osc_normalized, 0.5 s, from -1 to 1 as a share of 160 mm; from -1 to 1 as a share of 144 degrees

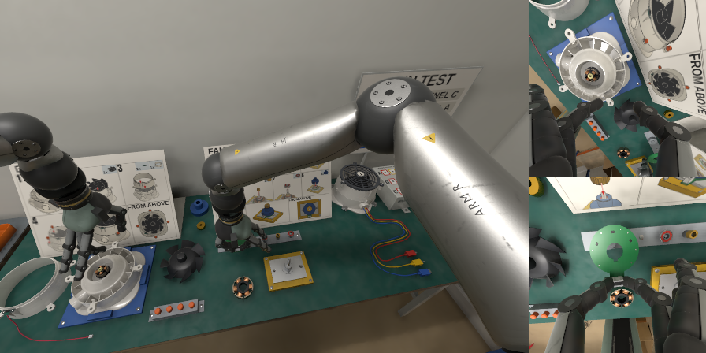R 463 82 79, 0 -1 -100, 18 -98 1, 9, tips 0 -14 144, 23 84 142, 0 13 146, -23 88 140. L 446 400 159, 0 0 -100, 94 -34 1, 43, tips 0 32 145, 23 -101 130, 0 -29 147, -23 -101 130. Base. Camera 139 4 655, 74 0 -68, 0 -100 0

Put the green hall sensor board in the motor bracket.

[-0.299, -0.622, 0.160, -0.017, -0.003, 0.000, 1.00, 0.000, 0.000, 0.000, 0.000, -0.016, 0.008, 0.000, 0.000, 0.000, 0.000, 0.000, 0.000, 0.000, -0.002, 0.002, -0.001, 0.001, 0.000, 0.32, 0.000, 0.000, 0.000, 0.000, 0.000, 0.000, 0.000, 0.000, 0.000, 0.000, 0.000, 0.000, 0.000, 0.000, 0.000]
